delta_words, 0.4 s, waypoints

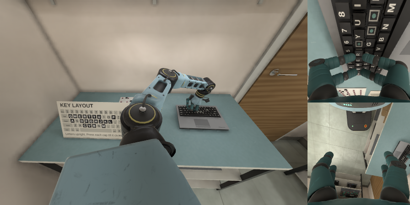R 228 139 -41, 0 100 0, -22 0 98, 112, tips 19 -66 131, 19 66 131, -19 66 131, -19 -66 131. L 258 550 528, -28 96 1, -4 0 -100, 11, tips 19 14 109, 19 -14 109, -19 -10 108, -19 11 108. Base. Head 77 42. Camera 1374, 0 68 74, 100 0 0

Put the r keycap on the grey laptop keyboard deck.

R right 0 tipaway 0 L left 1 up 5 near 1 tipaway 0 close 7t500497501i500504500m500503501r500497501 B500500500 E500500
